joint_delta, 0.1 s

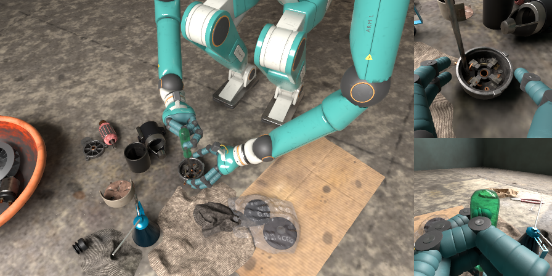R joints 32 17 -25 82 -21 29 107, 460 4 210, 69 73 -3, 73 -68 8, 0, tips 0 2 131, 12 -33 55, -12 -32 54. L joints 58 28 -71 58 -139 -19 -104, 413 -18 35, 41 -76 -50, -88 -47 -1, 88, tips 0 53 145, 12 -52 147, -12 -53 146. Torso joints 18. Camera 828 325 846, -51 -36 -78, -54 84 -4

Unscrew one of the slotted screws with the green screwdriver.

R500498502490500505497500t500518485i500525467m500539471 L483524512540502510486499t500500500i500500500m500500500
